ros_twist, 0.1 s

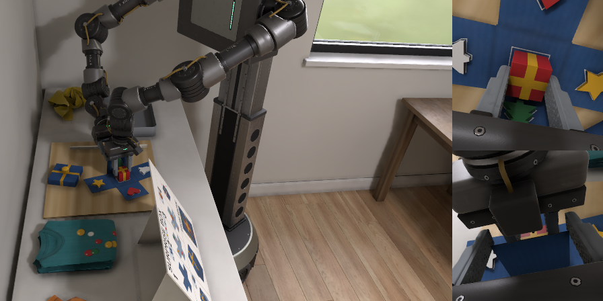R 490 -58 97, 23 89 -40, 97 -25 0, 82. L 498 -32 44, 0 0 -100, 97 -25 0, 39. Base. Camera 1304 975 1040, -68 -48 -56, -65 75 14

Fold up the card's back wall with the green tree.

right_twist: {linear: {x: 0.003, y: 0.001, z: -0.001}, angular: {x: 0.00, y: 0.00, z: 0.00}}
right_gripper: {position: 0.073}
left_twist: {linear: {x: 0.000, y: 0.000, z: 0.000}, angular: {x: 0.00, y: 0.00, z: 0.00}}
left_gripper: {position: 0.033}
cmd_vel: {linear: {x: 0.000, y: 0.000}, angular: {z: 0.00}}
